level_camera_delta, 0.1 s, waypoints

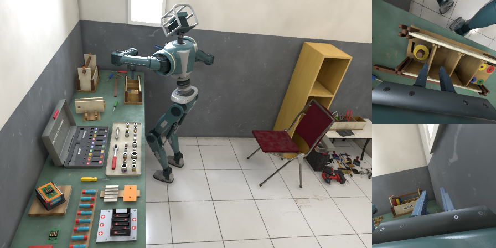R -185 855 2493, -97 -20 10, 10 0 99, 31. L -334 1007 2127, -2 100 -3, 26 -3 -97, 27. Base. Camera 1143, 6 56 83, 99 -11 0

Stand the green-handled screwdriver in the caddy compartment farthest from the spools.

R500501500499499499500 L482492459487467506505 B500500500
